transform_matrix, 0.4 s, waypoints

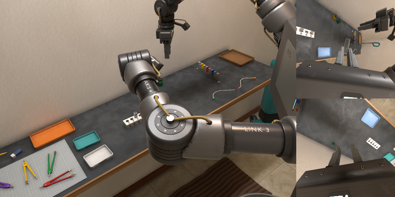R 535 -339 248, 0 0 -100, 0 100 0, 32. L 553 -122 269, -14 -82 -55, -61 -37 70, 12. Camera 397 674 752, 19 -78 -59, -98 -18 -8
right matrix: -1.000 0.001 -0.001 0.535 0.001 1.000 0.003 -0.339 0.001 0.003 -1.000 0.248; gripper: 0.032
left matrix: 0.776 -0.615 -0.143 0.553 -0.441 -0.366 -0.819 -0.122 0.452 0.699 -0.555 0.269; gripper: 0.012

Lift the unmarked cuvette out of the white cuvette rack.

right matrix: -1.000 0.001 0.000 0.534 0.001 1.000 0.000 -0.339 0.000 0.000 -1.000 0.248
left matrix: 0.684 -0.606 -0.407 0.530 -0.507 0.007 -0.862 -0.145 0.525 0.796 -0.303 0.308; gripper: 0.008
